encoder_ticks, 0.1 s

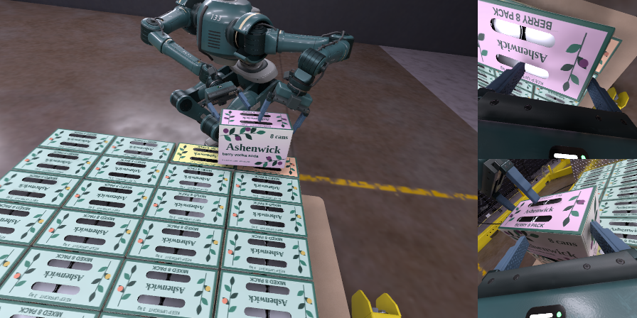R joints 86 -23 -109 88 -3 -29 -71, 275 380 621, 15 95 -26, 96 -20 -17, 110. L joints 82 128 -78 115 108 -80 -145, 220 541 640, 27 -13 -95, -70 66 -29, 110. Torso joints 16. Camera 789 952 1072, -53 -53 -66, -76 65 9
3029,1791,811,3045,2009,1717,1243,110,2984,3508,1163,3360,3275,1140,393,110,16

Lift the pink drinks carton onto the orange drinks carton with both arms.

2929,1777,845,3014,1984,1772,1134,110,2994,3527,1131,3370,3295,1168,362,110,17
